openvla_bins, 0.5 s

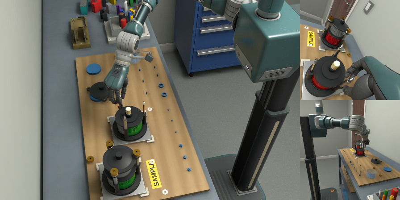R -116 -5 1290, 1 73 68, -46 61 -65, 18, tips 15 29 124, 25 61 126, 7 62 125, -10 42 57, -22 40 52. Base. Camera 1088, 0 -68 -73

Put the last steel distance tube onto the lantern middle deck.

128 119 119 128 128 128 58 128 129 128 127 126 129 128 128 128 128 126 133 127 129 131 128 128 128
